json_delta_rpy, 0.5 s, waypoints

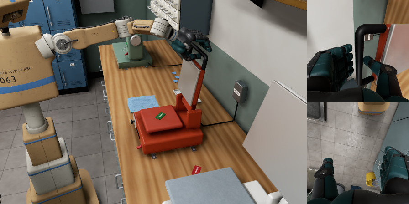R 662 -241 214, 0 0 -100, 0 100 0, 156, tips 0 -96 181, 43 93 184, 14 93 184, -14 93 184, -43 93 184. L 417 873 518, 9 85 -53, -10 -52 -85, 32, tips 0 31 180, 43 -27 183, 14 -27 183, -14 -27 183, -43 -27 183. Camera 1400 131 1002, -75 36 -55, 44 90 -1

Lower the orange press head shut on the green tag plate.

{"right": {"position": {"x": 0.0, "y": 0.0, "z": 0.1}, "rotation": {"roll": 0.1, "pitch": -0.1, "yaw": 0.0}}, "left": {"position": {"x": -0.7, "y": -5.7, "z": 1.7}, "rotation": {"roll": 0.8, "pitch": 0.1, "yaw": 0.3}, "grip": 0.09, "thumb": {"thumb_x": 0.0, "thumb_y": -13.4, "thumb_z": -2.8}, "index": {"index_x": 0.0, "index_y": 6.6, "index_z": 0.1}, "middle": {"middle_x": 0.0, "middle_y": 6.6, "middle_z": 0.1}, "ring": {"ring_x": 0.0, "ring_y": 6.6, "ring_z": 0.1}, "little": {"little_x": 0.0, "little_y": 6.6, "little_z": 0.1}}}
